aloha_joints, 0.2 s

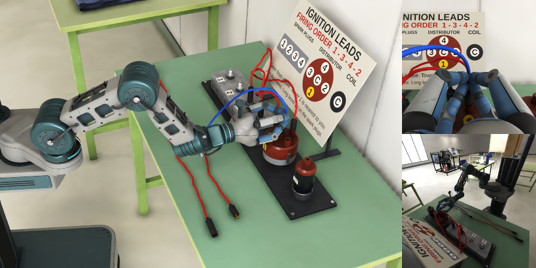R joints 40 -34 52 104 -47 -59 93, 809 -17 182, 96 28 3, 22 -67 -71, 5, tips 0 -14 158, 12 0 158, 0 11 157, -14 0 157. Torso joints 533. Base. Camera 476 -1246 1204, 6 75 -65, 100 -8 0
[0.697, -0.593, 0.904, 1.812, -0.817, -1.023, 1.631, 0.03, 0.000, -0.014, 0.158, 0.012, 0.000, 0.158, 0.000, 0.011, 0.157, -0.014, 0.000, 0.157, 0.533, 0.000, 0.000, 0.000]

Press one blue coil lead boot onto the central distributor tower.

[0.696, -0.592, 0.939, 1.794, -0.815, -1.019, 1.625, 0.00, 0.000, 0.012, 0.142, -0.024, 0.000, 0.131, 0.000, -0.023, 0.132, 0.020, 0.000, 0.132, 0.532, 0.000, 0.000, 0.000]
